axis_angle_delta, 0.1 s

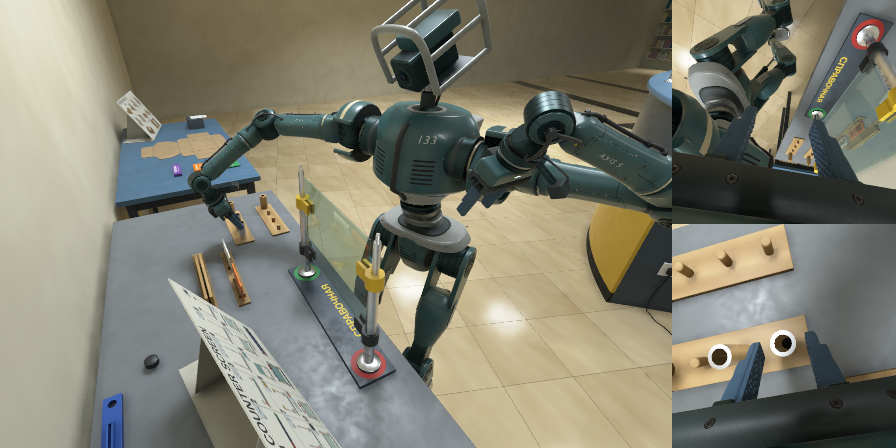R 315 -543 77, -45 17 -87, 36 93 0, 44. L 237 243 404, -16 -40 -90, 94 -35 -1, 56. Base. Camera 862 435 721, -63 -57 -52, -67 74 0

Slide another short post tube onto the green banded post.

right position: -0.4 0.1 -0.7; rotation: 0.04 -0.99 -0.11 0.2
left position: 0.0 0.0 0.0
base: 0.0 0.0 0.0
